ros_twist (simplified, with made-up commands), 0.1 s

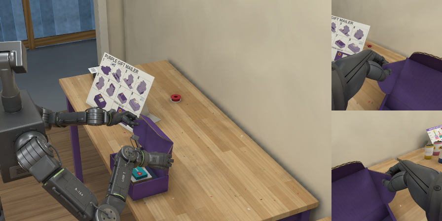R 587 -134 967, 65 52 -56, 68 -73 11, 0, tips 16 40 101, 19 50 105, 4 48 104, -11 47 102, -24 46 92. L 580 146 969, 67 -50 -55, -65 -75 -11, 0, tips 16 -41 100, 19 -50 105, 4 -49 104, -11 -48 102, -23 -47 92. Base. Camera -128 -1585 2118, 38 78 -50, 90 -44 0

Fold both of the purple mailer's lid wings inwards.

right_twist: {linear: {x: 0.009, y: 0.034, z: -0.006}, angular: {x: -0.06, y: 0.02, z: -0.41}}
right_gripper: {position: 0.000}
right_thumb: {thumb_x: 0.000, thumb_y: 0.000, thumb_z: 0.000}
right_index: {index_x: 0.000, index_y: 0.000, index_z: 0.000}
right_middle: {middle_x: 0.000, middle_y: 0.000, middle_z: 0.000}
right_ring: {ring_x: 0.008, ring_y: -0.018, ring_z: -0.002}
right_little: {little_x: 0.000, little_y: 0.000, little_z: 0.000}
left_twist: {linear: {x: 0.003, y: -0.031, z: 0.002}, angular: {x: -0.06, y: 0.02, z: 0.41}}
left_gripper: {position: 0.000}
left_thumb: {thumb_x: 0.000, thumb_y: 0.000, thumb_z: 0.000}
left_index: {index_x: 0.000, index_y: 0.000, index_z: 0.000}
left_middle: {middle_x: 0.000, middle_y: 0.000, middle_z: 0.000}
left_ring: {ring_x: 0.000, ring_y: 0.000, ring_z: 0.000}
left_little: {little_x: 0.000, little_y: 0.000, little_z: 0.000}
cmd_vel: {linear: {x: 0.000, y: 0.000}, angular: {z: 0.00}}
